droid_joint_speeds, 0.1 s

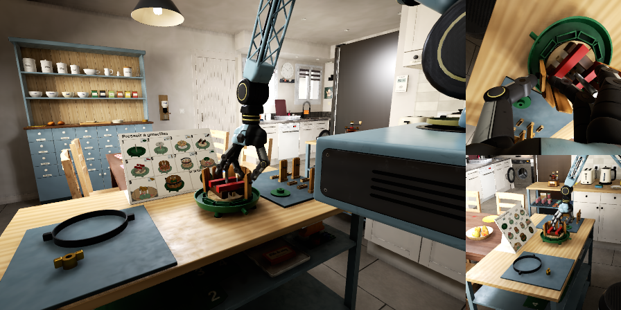R joints 8 35 3 121 1 21 -34, 625 -39 133, 6 4 -100, 88 47 7, 20, tips 0 -24 174, 30 102 172, 0 20 177, -30 102 172. Torso joints 611. Camera 8 475 360, 79 -58 -19, -59 -81 -2

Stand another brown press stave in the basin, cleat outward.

[-0.05, -0.20, -0.14, 0.03, -0.02, 0.16, 0.12, 0.79, 0.000, 0.011, -0.005, 0.000, 0.055, -0.051, 0.000, 0.000, 0.000, 0.000, 0.055, -0.051, 0.000]
